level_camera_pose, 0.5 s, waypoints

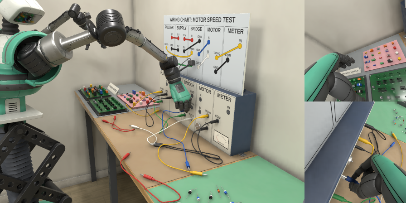R 146 396 1105, 12 90 42, 38 35 -86, 0, tips 14 37 124, 16 58 126, 7 44 70, -10 41 63, -21 40 57. L -321 157 1490, 0 100 0, -70 0 -71, 96, tips 15 12 123, 21 -106 124, 4 -106 125, -13 -107 122, -28 -104 102. Base. Camera 510, 0 31 95, 100 1 0
R536599526512590542538535414000t500500500i500500500m500500500r500500500l500500500 L420539622500600500430500429096t500500500i500500500m500500500r500500500l500500500 B500500500

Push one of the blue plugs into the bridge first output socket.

R538597527508592539535534413000t505528488i505472487m500500494r500500496l501501497
